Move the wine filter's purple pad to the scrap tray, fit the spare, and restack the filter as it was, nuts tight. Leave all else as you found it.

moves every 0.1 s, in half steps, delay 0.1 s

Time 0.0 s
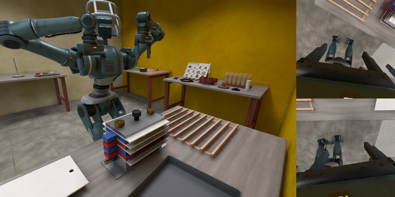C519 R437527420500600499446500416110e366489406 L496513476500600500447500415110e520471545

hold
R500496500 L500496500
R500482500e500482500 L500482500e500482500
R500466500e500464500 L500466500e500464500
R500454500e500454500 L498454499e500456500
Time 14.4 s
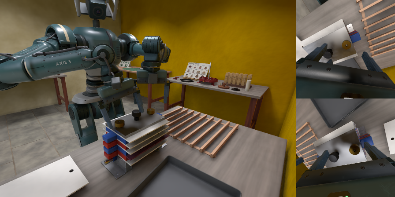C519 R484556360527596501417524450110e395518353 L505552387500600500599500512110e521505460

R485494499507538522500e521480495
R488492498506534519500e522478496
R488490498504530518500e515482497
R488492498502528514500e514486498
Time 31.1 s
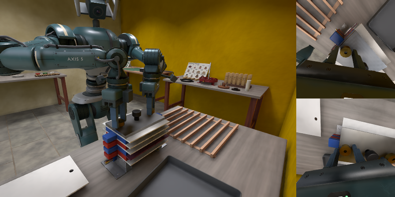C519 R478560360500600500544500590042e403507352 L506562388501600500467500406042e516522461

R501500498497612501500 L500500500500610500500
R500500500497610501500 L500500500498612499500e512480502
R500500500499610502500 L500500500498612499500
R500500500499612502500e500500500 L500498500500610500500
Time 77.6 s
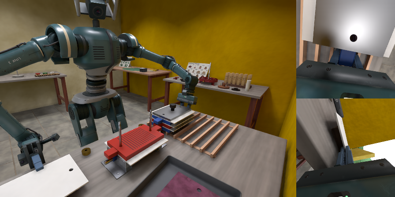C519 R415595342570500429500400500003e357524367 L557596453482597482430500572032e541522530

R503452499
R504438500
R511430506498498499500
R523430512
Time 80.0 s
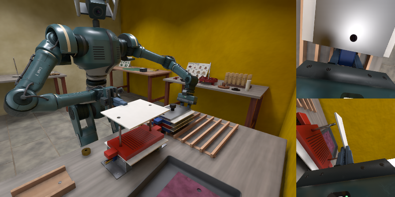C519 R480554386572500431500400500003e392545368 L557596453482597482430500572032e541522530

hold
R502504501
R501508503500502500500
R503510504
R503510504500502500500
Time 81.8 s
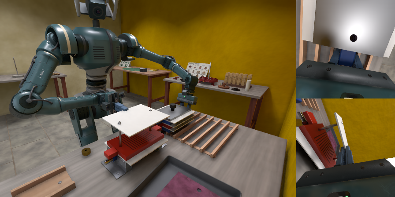C519 R481560387571500429500400500003e393549371 L557596453482597482430500572032e541522530

R500542500
R502550501e504508509
R502554501e506510510
R500554500e503512511
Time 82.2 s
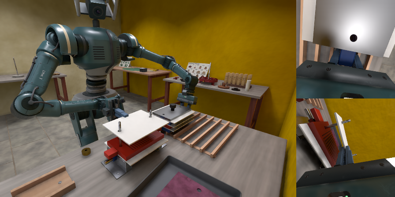C519 R481570387570499429500400500003e393551373 L557596453482597482430500572032e541522530

R499548502
R499538502
R500530500
R500522500
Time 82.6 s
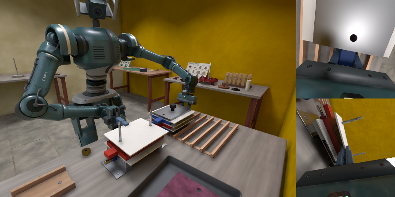C519 R481579387571499429500400500003e394553375 L557596453482597482430500572032e541522530

R500512500
hold
R500502500502500501500
hold
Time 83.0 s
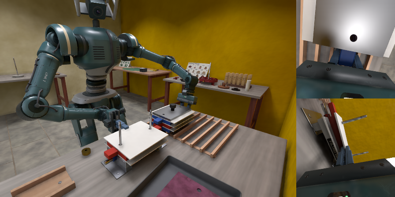C519 R481582387571499429500400501003e394554376 L557596453482597482430500572032e541522530

R500502500502500501511
hold
hold
hold
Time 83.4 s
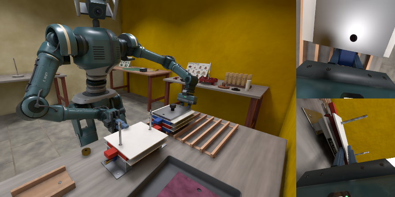C519 R481582387571500429500400500014e394554376 L557596453482597482430500572032e541522530

R499500502
R490500511
R481498524500498500534
R479496536503492504500
R488492545504484509500
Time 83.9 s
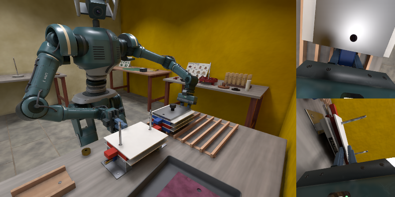C519 R479582390571500430500400500015e392555377 L557596453482597482430500572032e541522530

R509488548507472517500e498480478
R529486549509460522500
R538484549509456525500
R535484550511456526500
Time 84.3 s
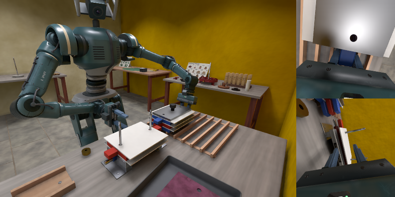C519 R480580400583512445513401496048e391551373 L557596453482597482430500571032e541522530

R532484551511454526500
R532484551511454526500e520450461
R537486546514460530500e535448462
R538488540518466534500e547446466
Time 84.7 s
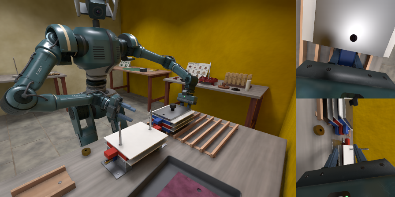C519 R487576411591534477534406496048e393542365 L557596453482597482430500571032e541522530

R539492525525480538500e558448471
R538500509529496540500e565450480
R535504493530510543500e563456488
R531506484528520542500e557464494
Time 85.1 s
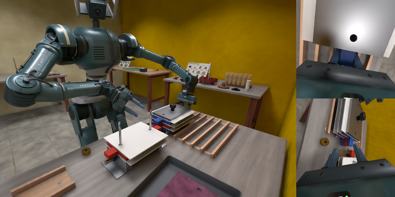C519 R495574416581559498558420488048e406531359 L557596453482597482430500571032e541522530

R528508481526524541500
R528508481526524541500
R528508481526524541500
R527506483526524541500
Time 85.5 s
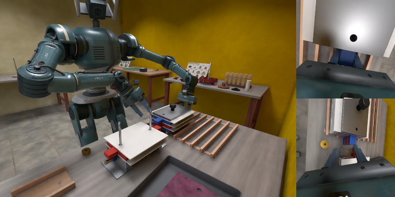C519 R503575412557582501575449459048e420522359 L557596453482597482430500571032e541522530

R527504483526524541500
R529504483525524538500
R528504485525524538500
R526510489524522535500
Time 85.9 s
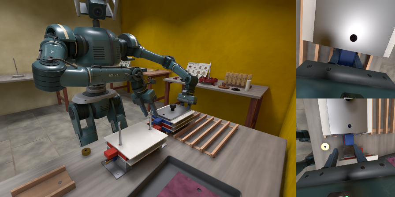C519 R509576408532594510576481438048e430520362 L557596453482597482430500571032e541522530

R526530498517516524500
R521552507509508514500
R518562514
R515564515
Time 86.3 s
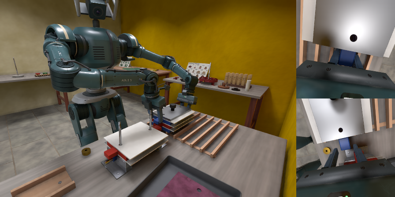C519 R514582408518597518571500429048e436522367 L557596453482597482430500571032e541522530

R511554513e512522520
R509538509e509512514
R504520505
hold
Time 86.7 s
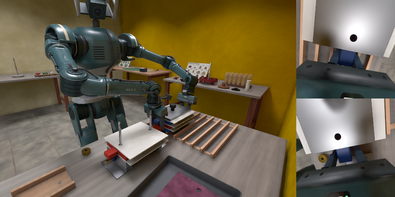C519 R517593410518597518571500429048e439527371 L557596453482597482430500571032e541522530

hold
R500502500
R500504500500502500460
R500502500500502500460
R500500500500500500460
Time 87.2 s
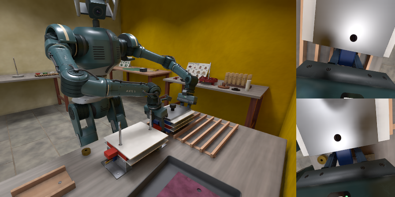C519 R517594410518597518570500429046e439528372 L557596453482597482430500571032e541522530

R500500500500500500464
hold
hold
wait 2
R500490500 L500492500
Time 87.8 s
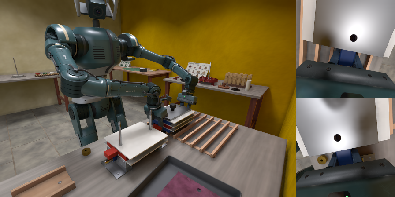C519 R517594410518597518570500429032e439528372 L557596453482597482430500572032e541522530

R500478500 L500478500
R501462498 L501462498
R501454498 L501452498
R500460500500500500500 L500458500
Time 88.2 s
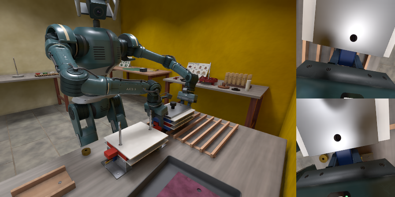C519 R517590410518597518570500429032e439527371 L557592453481597482430500571032e541521531

R500464500 L500468500
R498474499 L501478498
hold
R497492501
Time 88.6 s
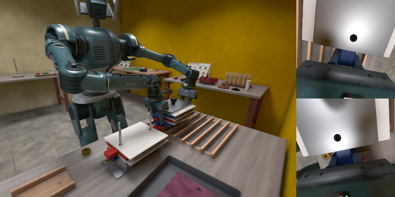C519 R517585410518597518570500429032e439524370 L557587453481596482430500571032e542519532

hold
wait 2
R499480502 L501480503
R500464500 L501464503
R498444499 L500446500
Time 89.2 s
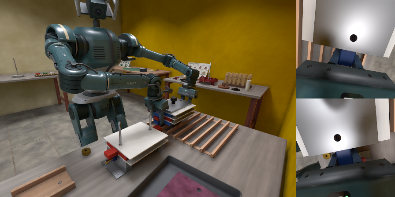C519 R517582410518597518571500429032e439523369 L557584453481596482430500571032e542518532

R496432498 L500434500
R498422499e502462488 L499424502
R498422499e504460488 L499422502
R497422494e499464488 L496422498
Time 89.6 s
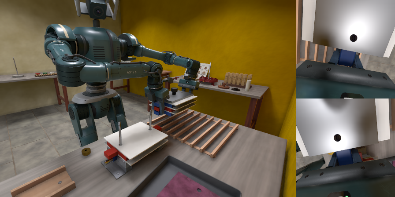C519 R517569410518597518571500429032e440518367 L557572453481596482429500571032e542514534

R489424486e492464485 L491424491501500498500
R477432470e476468476 L477432475
R463444454e459478470 L466446457
R450464436e442482463 L453464439
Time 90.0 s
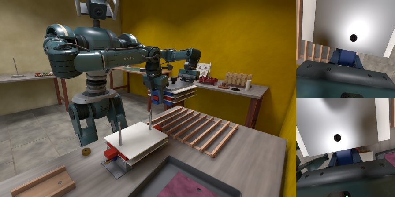C519 R514555406518597518571500429032e438510364 L554557449481597482429500571032e544510532

R440482424e427490462 L442482429e508498441
R436494419e419496465 L438494425e506500433
R437494418e421496470 L439496423e501502428
R438496420e423494476 L439498423e497504424
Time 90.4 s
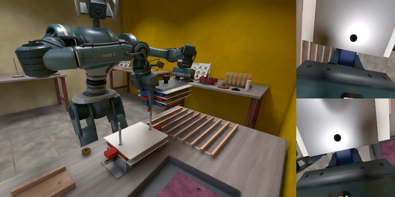C519 R501553390518596519571500430032e423508356 L542555433482597482429500570032e545509519

R438494420e422492480 L440496424e492502424
R438496420e424492485 L439496423e489502422
R438496420e429492490 L439498423e483502419
R438496420e431492494 L439498423e479500419
